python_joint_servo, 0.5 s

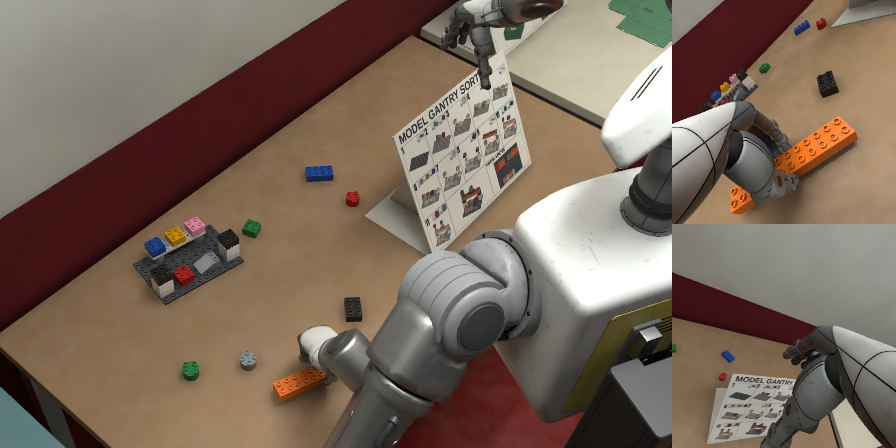R joints 92 50 -58 110 -110 96 -104, 560 -54 500, 0 0 -100, 100 0 0, 104, tips 9 -10 133, 25 112 135, 7 113 135, -11 113 131. L joints -22 43 -43 128 -20 -62 65, 329 270 35, 0 -1 -100, -99 -11 0, 25, tips 15 -31 134, 25 -72 135, 6 -72 135, -11 -44 62. Torso joints 931. Base. Camera -386 624 1306, 61 -30 -74, -37 -93 7
right.servo_j([1.600, 0.865, -1.008, 1.921, -1.927, 1.682, -1.810])
right.gripper.move(0.104)
right.move_thumb(0.009, -0.010, 0.133)
right.move_index(0.025, 0.112, 0.135)
right.move_middle(0.007, 0.113, 0.135)
right.move_ring(-0.011, 0.113, 0.131)
left.servo_j([-0.378, 0.750, -0.746, 2.231, -0.343, -1.088, 1.143])
left.gripper.move(0.025)
left.move_thumb(0.015, -0.031, 0.134)
left.move_index(0.025, -0.072, 0.135)
left.move_middle(0.006, -0.072, 0.135)
left.move_ring(-0.011, -0.044, 0.062)
torso.move(0.931)
base.move(0.000, 0.000, 0.000)

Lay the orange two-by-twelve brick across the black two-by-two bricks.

right.servo_j([1.599, 0.865, -1.008, 1.921, -1.928, 1.682, -1.810])
left.servo_j([-0.219, 0.850, -0.640, 2.397, -0.080, -1.308, 1.101])
left.gripper.move(0.011)
left.move_thumb(0.020, -0.071, 0.116)
left.move_index(0.023, -0.050, 0.127)
left.move_middle(0.006, -0.052, 0.126)
left.move_ring(-0.011, -0.046, 0.060)
